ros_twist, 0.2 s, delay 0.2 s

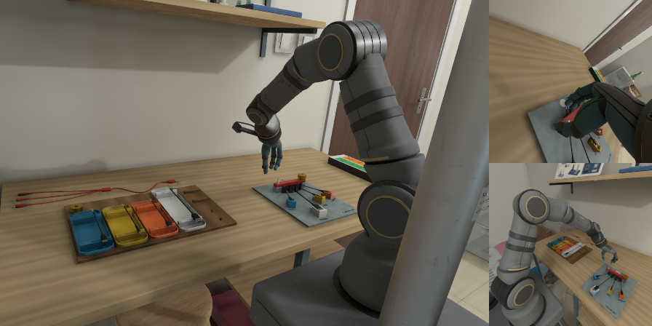R 517 -109 80, 0 0 -100, 39 -92 0, 33, tips 13 16 104, 20 62 105, 5 62 105. Base. Camera -179 476 409, 77 -54 -33, -55 -83 9

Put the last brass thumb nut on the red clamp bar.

twist: {linear: {x: 0.042, y: 0.233, z: 0.001}, angular: {x: 0.01, y: 0.01, z: 1.15}}
gripper: {position: 0.033}
thumb: {thumb_x: 0.000, thumb_y: 0.000, thumb_z: 0.000}
index: {index_x: 0.000, index_y: 0.000, index_z: 0.000}
middle: {middle_x: 0.000, middle_y: 0.000, middle_z: 0.000}
cmd_vel: {linear: {x: 0.000, y: 0.000}, angular: {z: 0.00}}
